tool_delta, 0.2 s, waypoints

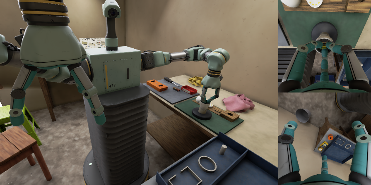R -139 155 234, 0 100 0, 83 0 55, 142, tips 0 -82 147, 71 41 147, -71 41 147. L 392 376 663, 1 100 1, 89 -1 -45, 11, tips 0 12 147, 13 -7 146, -12 -7 147. Base. Camera 489, 1 46 89, 100 -3 0

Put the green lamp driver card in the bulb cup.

R500500500500500500500 L500500502500500500489t500495498i494504497m505504497 B500500500
